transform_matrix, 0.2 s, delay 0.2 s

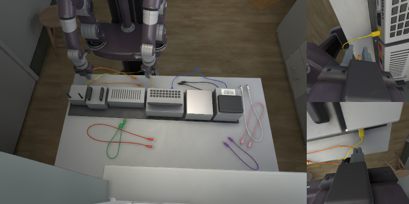R 286 -210 67, 0 0 -100, -2 -100 0, 1. L 275 156 100, 0 0 -100, 89 -46 0, 30. Base. Camera 918 227 1139, -41 -4 -91, -4 100 -2
right matrix: 1.000 -0.017 0.003 0.286 -0.017 -1.000 0.003 -0.210 0.003 -0.003 -1.000 0.067; gripper: 0.001
left matrix: 0.461 0.887 -0.004 0.275 0.887 -0.461 0.001 0.156 -0.001 -0.004 -1.000 0.100; gripper: 0.030
base: 0.000 0.000 0.000

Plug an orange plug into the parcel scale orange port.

right gripper: 0.000
left matrix: 0.216 0.976 -0.005 0.275 0.976 -0.216 -0.005 0.137 -0.006 -0.004 -1.000 0.101
